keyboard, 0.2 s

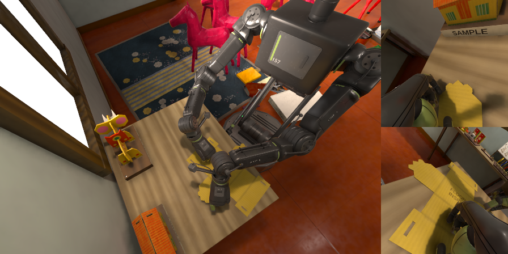R 31 808 309, -4 100 3, 72 5 -69, 27, tips 16 18 106, 16 75 106, 6 44 74, -10 40 66, -22 39 60. L 51 784 124, 2 98 19, 9 -19 98, 29, tips 16 -17 106, 15 -80 109, 6 -43 74, -10 -40 66, -21 -39 59. Base. Camera 806, -5 86 50, 100 6 0

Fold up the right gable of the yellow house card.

R> z2 index 0 1 0 L> d6 r13 w3 i5 e5 l1 x3 index 1 1 -1
